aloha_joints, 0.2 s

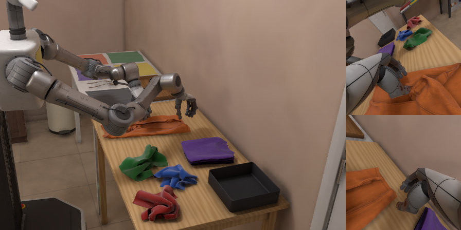R joints 57 25 -47 80 42 -68 28, 776 -43 882, 0 0 -100, 88 47 0, 37, tips 14 25 134, 25 77 135, 7 77 135, -11 78 131. L joints 44 35 -51 117 54 -70 10, 564 14 862, -1 0 -100, -41 91 0, 30, tips 15 -27 134, 25 -74 135, 7 -74 135, -12 -74 132. Torso joints 698. Base. Camera 280 -1733 1747, 23 87 -44, 97 -23 4
[0.775, 0.618, -0.885, 2.049, 0.949, -1.228, 0.170, 0.29, 0.015, -0.027, 0.134, 0.025, -0.074, 0.135, 0.007, -0.074, 0.135, -0.012, -0.074, 0.132, 1.000, 0.429, -0.828, 1.405, 0.729, -1.190, 0.484, 0.35, 0.014, 0.025, 0.134, 0.025, 0.077, 0.135, 0.007, 0.077, 0.135, -0.011, 0.078, 0.131, 0.698, 0.000, 0.000, 0.000]

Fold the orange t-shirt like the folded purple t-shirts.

[0.784, 0.611, -0.877, 1.999, 0.919, -1.233, 0.208, 0.32, 0.015, -0.025, 0.134, 0.025, -0.076, 0.135, 0.007, -0.076, 0.135, -0.012, -0.076, 0.132, 1.000, 0.421, -0.831, 1.394, 0.720, -1.186, 0.492, 0.36, 0.014, 0.024, 0.134, 0.025, 0.078, 0.135, 0.007, 0.077, 0.135, -0.011, 0.078, 0.131, 0.698, 0.000, 0.000, 0.000]
